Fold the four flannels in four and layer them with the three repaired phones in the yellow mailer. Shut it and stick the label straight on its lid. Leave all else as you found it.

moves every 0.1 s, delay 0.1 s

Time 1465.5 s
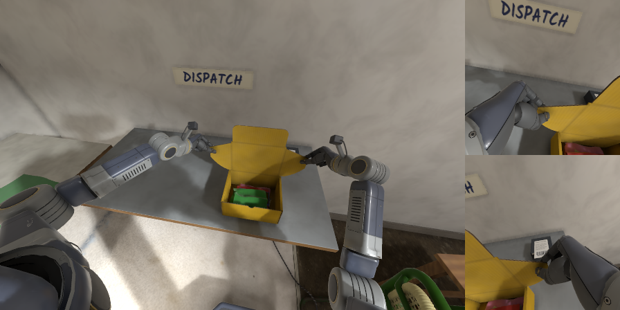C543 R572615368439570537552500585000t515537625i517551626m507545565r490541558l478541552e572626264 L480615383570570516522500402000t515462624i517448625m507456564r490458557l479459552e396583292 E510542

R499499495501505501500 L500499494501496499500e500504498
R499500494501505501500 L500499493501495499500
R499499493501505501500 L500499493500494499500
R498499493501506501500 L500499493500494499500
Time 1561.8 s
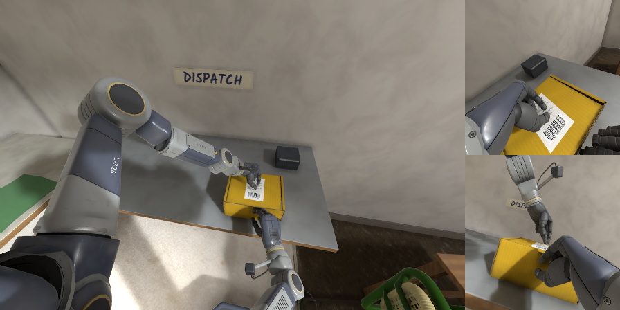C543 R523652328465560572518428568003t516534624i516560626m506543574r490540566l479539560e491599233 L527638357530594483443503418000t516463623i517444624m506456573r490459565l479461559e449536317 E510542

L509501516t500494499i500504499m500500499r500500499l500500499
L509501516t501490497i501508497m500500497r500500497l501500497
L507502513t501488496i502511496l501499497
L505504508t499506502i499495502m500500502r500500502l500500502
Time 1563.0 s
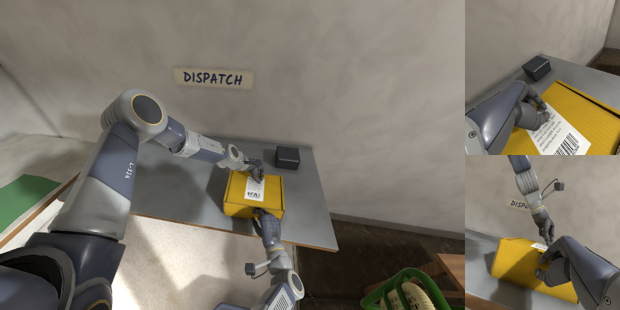C543 R523652328465560572518428568003t516534624i516560626m506543574r490540566l479539560e491599233 L531641364530594484444504417000t516462624i516442625m506456574r490460566l478461559e454541319 E510542

L498503487t499506502
L498503487t499500500i500502499
L498503487t500495499i501507498m500500498r500500498l501500498
L499503487t501491497i502511496m500500497r500500497
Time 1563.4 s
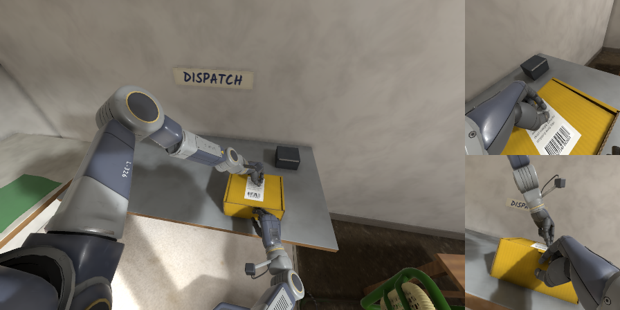C542 R523652328465560572518428568003t516534624i516560626m506543574r490540566l479539560e491599233 L530641360530594484444504417000t515461623i516443625m506456574r490460566l478461559e453540319 E510542

L499503487m500500497l501499497
L499502487i501507498m500500497r500500497
L499502487t500498499i500505498m500500497r500500497l501500498
L498502487m500500497l500500498
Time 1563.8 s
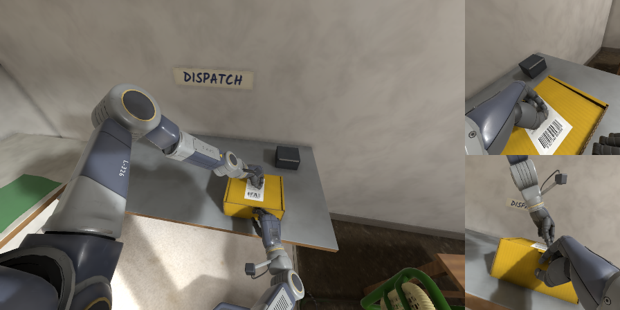C542 R523652328465560572518428568003t516534624i516560626m506543574r490540566l479539560e491599233 L530642355530594484444504417000t516457622i517446624m506456570r490460562l479460556e451539318 E510542

L498502487t500499500i500503499m500500497r500500497l500500498
L498502487t500500501m500500497l500500498
L498502487t500499500m500500497r500499497l500499498
L498502487t501500500i500503499m500500497l500499498
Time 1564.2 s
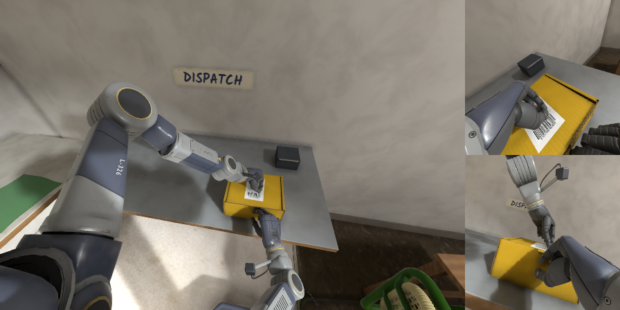C542 R523652328465560572518428568003t516534624i516560626m506543574r490540566l479539560e491599233 L529642351530594484444504417000t515457622i516446624m506456567r490460559l479460554e450538318 E510542

L499503487t500502501i500502500
L499503487t500503501i500501500m500500501r499499500l500500501
L498503486t500503501i500499500r499499502
L499504484t500503501i500501500m500500503r500500503l500501503
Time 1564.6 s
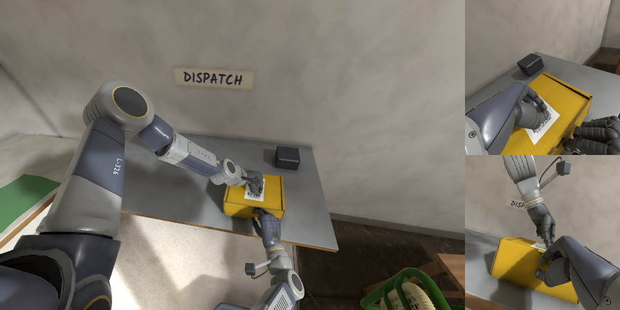C543 R523652328465560572518428568003t516534624i516560626m506543574r490540566l479539560e491599233 L528642347531594484444504417000t515459623i516444625m506456566r490459558l478459553e449538318 E510542

L499503486t499507502i499497501m500500505r500501505l500501504e496504501
L499503487t499509502i499496501e495504501
L498504488t499508502e496504501
L499504488t500507501m500500502r500500502l501500502e498503501
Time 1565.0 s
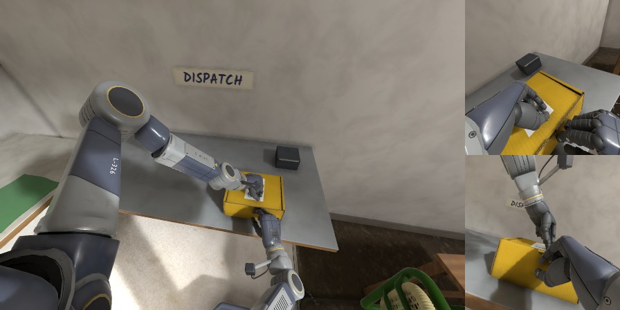C542 R523652328465560572518428568003t516534624i516560626m506543574r490540566l479539560e491599233 L528642343531594484444504417000t515463624i516441626m507456571r490460563l478460557e447538318 E510542

L499504490t500504501m500500502r500500502e499503501
L499504492i500501500r500500502e500503501
Li500502500m500500502r500500502l500500501e500503501
Li500503500
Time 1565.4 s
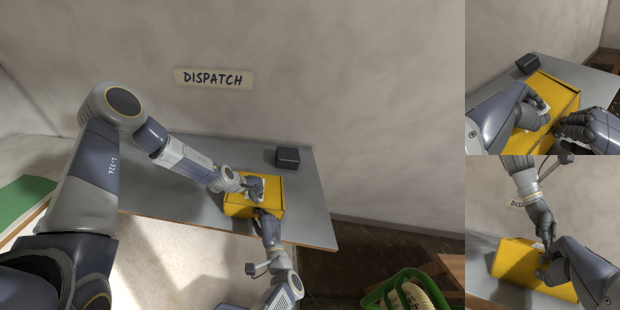C542 R523652328465560572518428568003t516534624i516560626m506543574r490540566l479539560e491600233 L527642341531594484444505417004t515466625i515438626m507456573r490460565l479460559e446538318 E510542

Lt499501500i500504499l500501501
hold
L500504495t499500500i501505499
L500500498
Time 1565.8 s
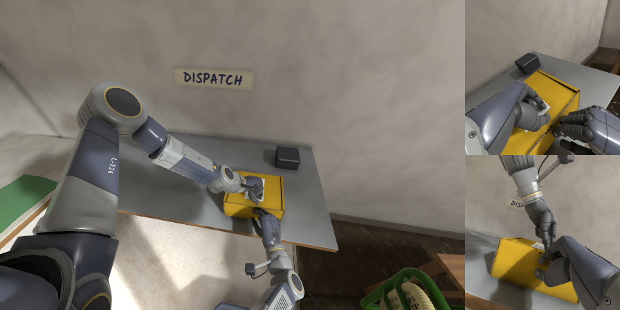C542 R523652328465560572518428568003t516534624i516560626m506543574r490540566l479539560e492600233 L527642341531594484444504417001t515465624i516442625m507456574r490460566l478461560e446538318 E510542

L500497500
L500494505t500501501
L500492509t500499500i499499500
L499493513i500498500
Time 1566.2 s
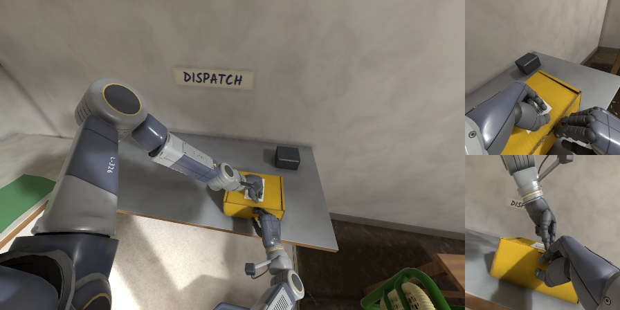C543 R523652328465560572518428568003t516534624i516560626m506543574r490540566l479539560e491599233 L527640343530594483443503418001t515466625i516443625m507456574r490460566l478461560e446536317 E510542

L498495516
L498496518i500499500
L497497520
L496498520
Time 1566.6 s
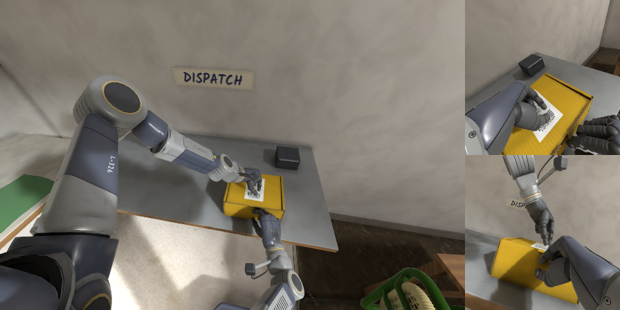C543 R523652328465560572518428568003t516534624i516560626m506543574r490540566l479539560e491599233 L526639351530594483444503418001t515465625i516442625m507456574r490460566l478461560e447535317 E510542

L496499519
L496499519
L494499519
L493501519
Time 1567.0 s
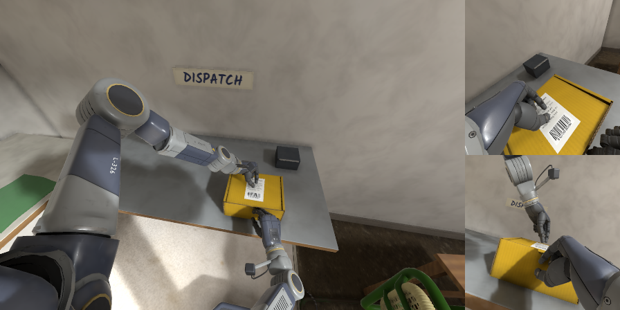C543 R523652328465560572518428568003t516534624i516560626m506543574r490540566l479539560e491599233 L524638359530594483443503418001t515465625i516442625m507456574r490460566l478461560e447536317 E510542

L492502518
L495502514
L497503509
L500506504
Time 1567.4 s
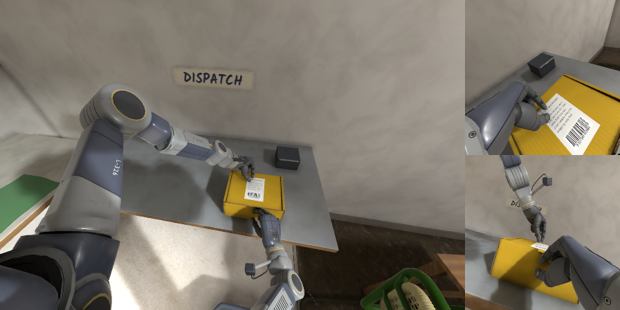C543 R523652328465560572518428568003t516534624i516560626m506543574r490540566l479539560e492599233 L521640366530594483443503418001t515465625i516442625m507456574r490460566l478461560e447540318 E510542

L500507502
L501505498
L500504496
L500504493t500499500
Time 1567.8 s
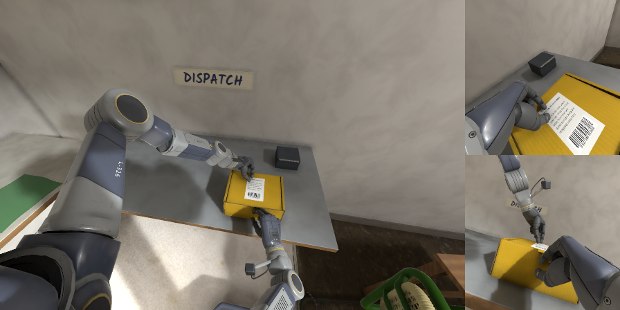C542 R523652328465560572518428568003t516534624i516560626m506543574r490540566l479539560e492599233 L521641368530594483444504417001t515465624i516442625m507456574r490460566l478461560e447541319 E510542

L500504492
L500504489t500502500
L500504487t500504501
L500504486t499505501
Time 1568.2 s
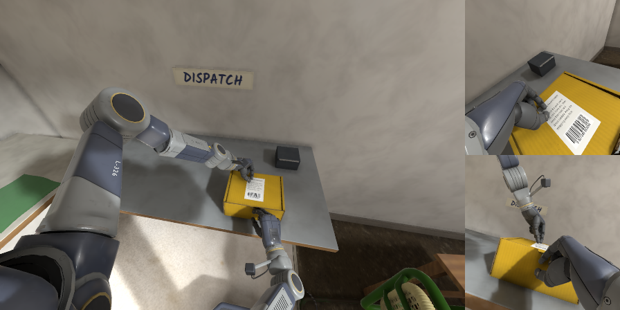C543 R523653328465560572518428568003t516534624i516560626m506543574r490540566l479539560e492600233 L520641365530594484444504417000t515462624i516441625m507456574r490460566l478461560e445541319 E510542

L499504486t499505501
L499504485
L499504486t499506501
L499504486
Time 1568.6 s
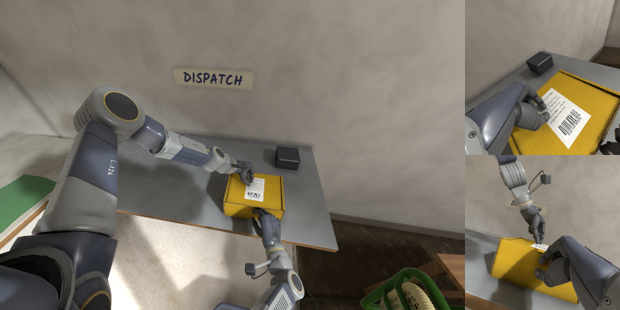C542 R523652328465560572518428568003t516534624i516560626m506543574r490540566l479539560e492599233 L520641361531594484444504417000t515463624i516441625m507456574r490460566l478461560e443540318 E510542

L499504486
L498504486t499506502
L499504484
L499505483i500506499
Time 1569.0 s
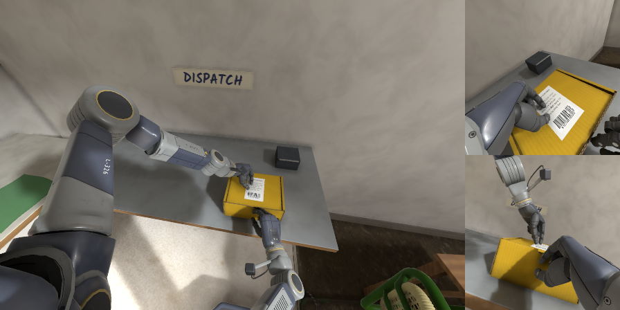C543 R523653328465560572518428568003t516534624i516560626m506543574r490540566l479539560e492599233 L519641357531594485444505417005t515466625i515436627m507456574r490460566l478461560e441540318 E510542

L499505484t500504501i500505499
L499504486i500501500
L499504486t500508502
L499504486i500499500
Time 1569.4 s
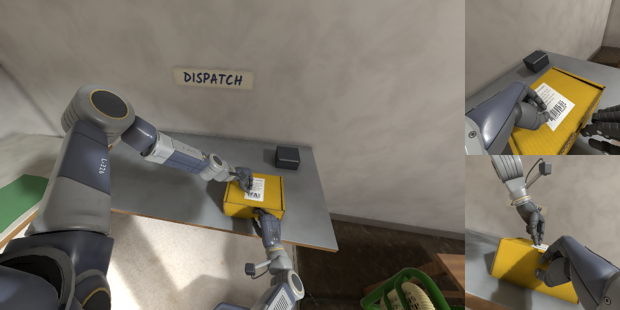C542 R523652328465560572518428568003t516534624i516560626m506543574r490540566l479539560e492599233 L518642351530594484444504417000t515463624i516442626m507456574r490460566l478461560e438539317 E510542

L499504485t499508502
L499504486
L499504486t499509502
L499504486t498509502
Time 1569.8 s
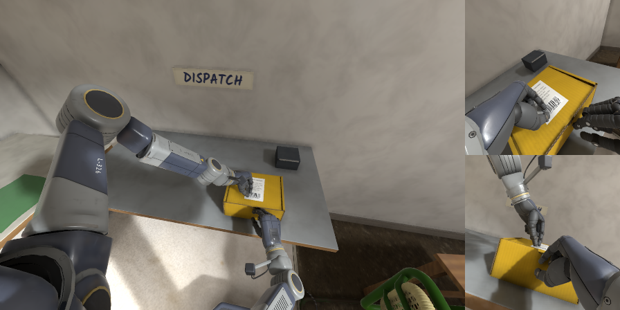C542 R523652328465560572518428568003t516534624i516560626m506543574r490540566l479539560e492599233 L517642347530594484444504417000t516463624i516442625m507456574r490460566l478461560e436539317 E510542

L499504486
L499504488t498510502
L499504489
L499504490
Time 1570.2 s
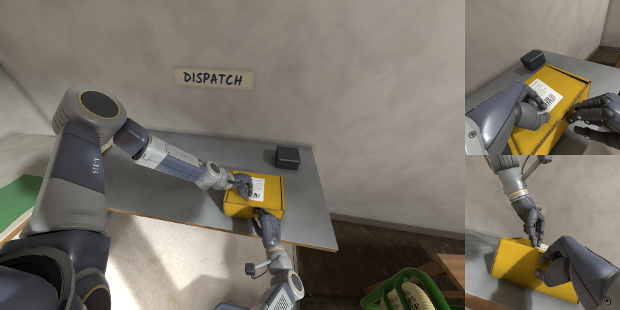C542 R523652328465560572518428568003t516534624i516560626m506543574r490540566l479539560e492599233 L517642344530594484444504417000t515464624i516442625m507456574r490460566l478461560e435539316 E510542

L500504492
L500504494
hold
Lt498510501
hold
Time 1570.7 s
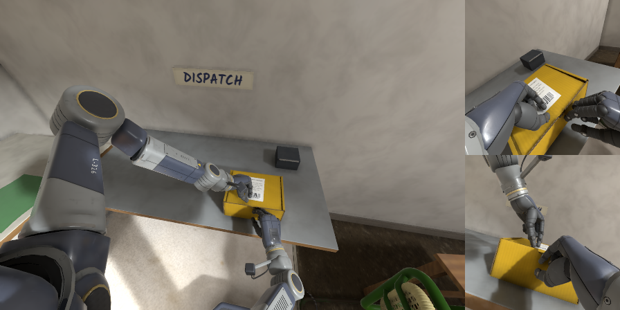C542 R523652328465560572518428568003t516534624i516560626m506543574r490540566l479539560e492599233 L517642342530594484444504417001t515464624i516442625m507456574r490460566l478461560e434539316 E510542

hold
hold
Lt498507502e496507501
Lt498506502e493510501
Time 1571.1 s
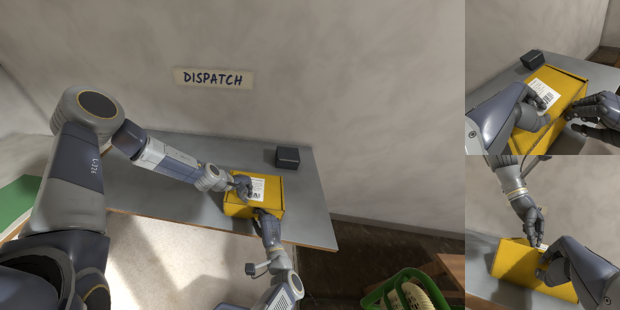C542 R523652328465560572518428568003t516534624i516560626m506543574r490540566l479539560e492600233 L517642342530594484444504417003t515467624i516442625m507456574r490460566l478461560e433540316 E510542

Le492512501
Lt498506501e492514501
Lt498506501e489515500
Le489516500
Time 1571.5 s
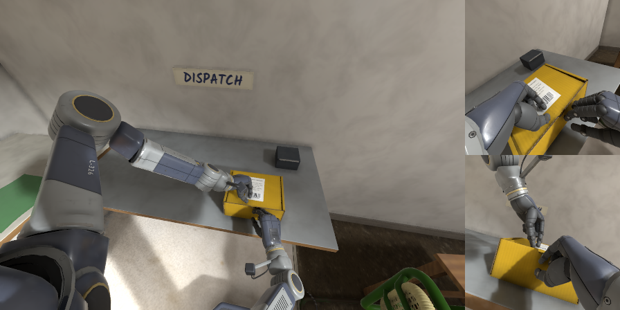C542 R523652328465560572518428568003t516534624i516560626m506543574r490540566l479539560e492599233 L517642342530594484444504417002t515466625i516442625m507456574r490460566l478461560e431542316 E510542

Le488518500
Lt499505501e485519499
Le484523498
Le483527497
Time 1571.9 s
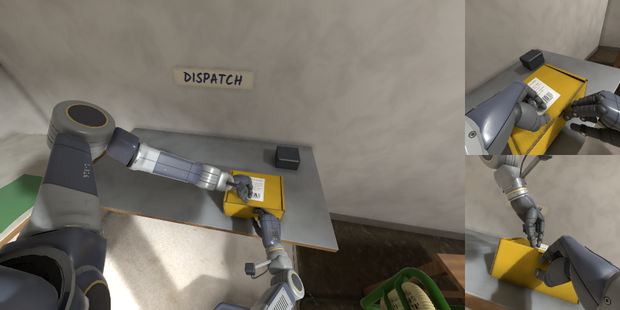C542 R523652328465560572518428568003t516534624i516560626m506543574r490540566l479539560e491599233 L517642342530594483444504417002t515466624i516442625m507456574r490460566l478461560e425549315 E510542

Lt499505502e482531496
Le483533495
L501504497e484538493
Lt499505501e484544490
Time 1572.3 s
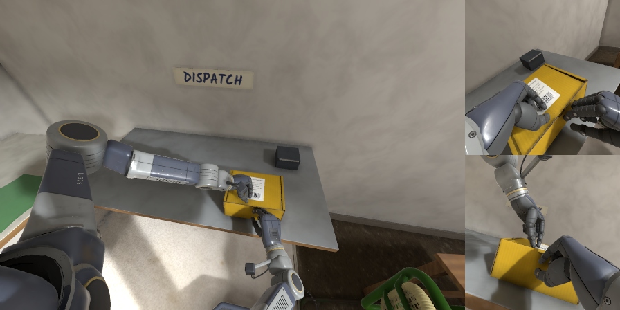C542 R523652328465560572518428568003t516534624i516560626m506543574r490540566l479539560e492599233 L517642342531594483444504417001t514465625i516442625m507456574r490460566l478461560e419558314 E510542

Le486545488
Le489546486
Lt500505501e492538487
hold
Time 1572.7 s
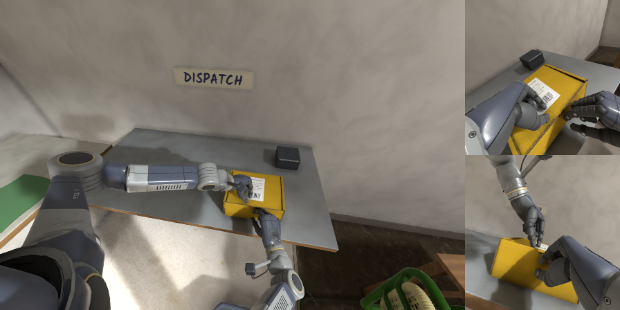C542 R523652328465560572518428568003t516534624i516560626m506543574r490540566l479539560e492599233 L517642342531594484444504417001t514465625i516442625m507456574r490460566l478461560e413575309 E510542

Lt500504501
L501500499
hold
hold
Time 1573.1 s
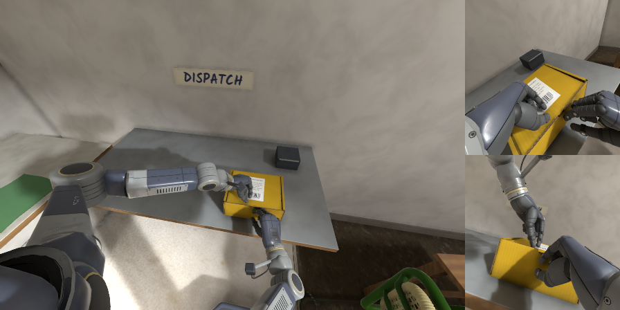C542 R523652328465560572518428568003t516534624i516560626m506543574r490540566l479539560e492599233 L517642342530594483444503417002t515466625i516442625m507456574r490460566l478461560e412579308 E510542

Lt500502500
hold
Rt499498500i499502499 L501500498t500503499i499498500
R501497497t499489500i499510499 L501496499t500512499i499490500
R500494494t499481500i499518500 L501492499t500523498i499481500
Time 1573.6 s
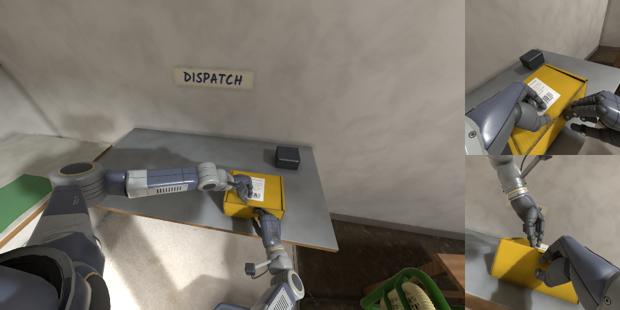C542 R523652328465560572518428568004t515533624i516561625m506543574r490540566l479539560e492599233 L517642342530594483444503417005t515468625i516441625m507456574r490460566l478461560e412579308 E510542

R501490492t500475500i500525500 L500487500t500524499i499475500
R502487492499499499500t500473500i500529500 L498483500t500524500i500473500
R504482494497498497500t500473499i500537496 L495482500t500523500i500473499
R507478495495497496500t500479498 L492484500t501520499i501478498e493486498
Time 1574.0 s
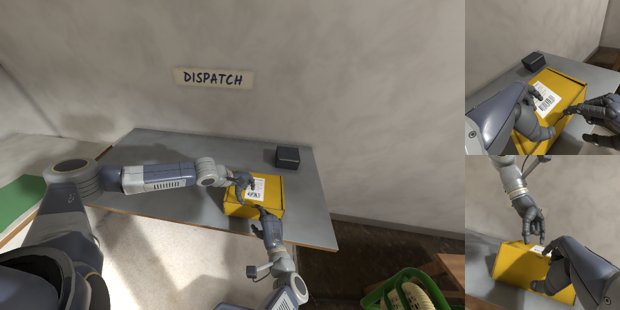C542 R523647325465561571516429569048t515504625i515591626m506543574r490540566l479539560e490597231 L516636343530594483444504417047t515496624i515412626m507456574r490460566l478461560e411576308 E510542

R510476495495497496500i500510498e495490503 L486485499e488486494
R513476495495497496500i500499501e494487512 L481486498t500505499e483488490
R514479495495497496500e497493512 L477487499e481489486
R514482494496496496500e501502507 L474488499e480489484
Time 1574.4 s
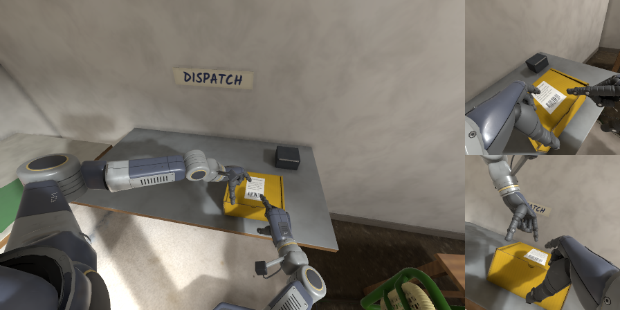C542 R528637323467570563507435575072t515488623i515607623m506543574r490540566l479539560e488592233 L507629343530594484444504417072t515512623i516394624m507456574r490460566l478461560e404569303 E510542

R516484493498495496500e505510506 L473489498e479491482
R517485493499495497500 L473490498e480491481
R518486492500495497500 L474491497
R519487492500495497500 L476492497
